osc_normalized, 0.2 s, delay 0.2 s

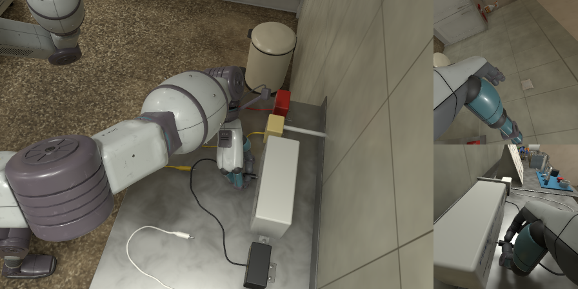R 889 -141 33, 41 -20 -89, -43 -90 1, 0, tips 24 43 133, 27 70 136, 9 55 81. L 687 302 387, 89 -43 17, -46 -87 19, 119, tips 21 13 152, 30 -130 154, 6 -130 154. Camera 729 -507 823, 10 51 -85, 99 -12 4

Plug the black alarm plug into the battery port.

[0.000, -0.001, 0.000, 0.000, 0.000, 0.000, 1.00, 0.008, 0.036, -0.017, 0.011, -0.036, -0.021, 0.000, 0.000, 0.000, 0.000, -0.001, 0.000, 0.000, 0.000, 0.000, -1.00, 0.000, 0.000, 0.000, 0.000, 0.000, 0.000, 0.000, 0.000, 0.000]
